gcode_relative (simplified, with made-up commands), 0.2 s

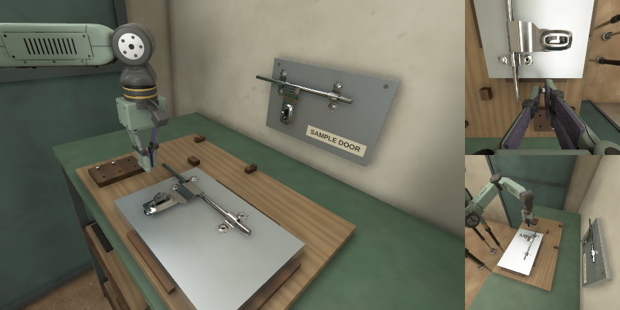R 590 197 104, -1 0 -100, -100 -8 1, 8. Camera 423 -295 406, 56 66 -49, 78 -62 6

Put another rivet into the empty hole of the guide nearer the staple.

G91 G1 X26.8 Y-32.8 Z-5.1 A0.0 B0.0 C0.0 S0.0
